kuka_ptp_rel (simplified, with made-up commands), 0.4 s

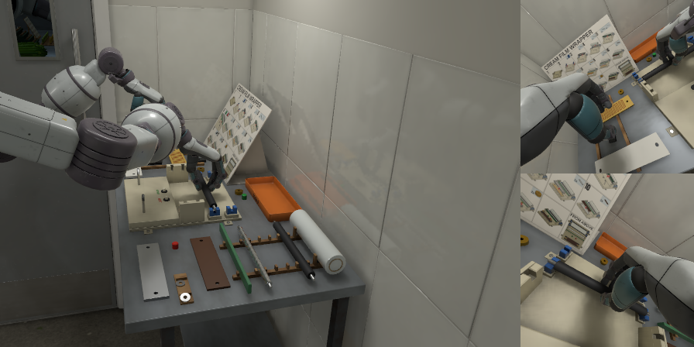R joints 84 6 -88 77 31 -76 79, 767 196 856, 0 -1 -100, 100 -1 0, 16, tips 22 41 153, 34 77 154, 9 78 154. L joints 27 33 16 114 35 -92 1, 623 474 970, 0 0 -100, -100 -1 0, 41, tips 21 -28 153, 33 -89 154, 9 -89 154. Torso joints 517. Base. Camera 523 -1140 1476, 28 88 -39, 96 -28 5

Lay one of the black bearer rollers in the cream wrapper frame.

R: PTP_REL {A1 -0.71, A2 -0.40, A3 -0.14, A4 -0.97, A5 -0.65, A6 0.37, A7 0.43}
R: GRIP(1.6)
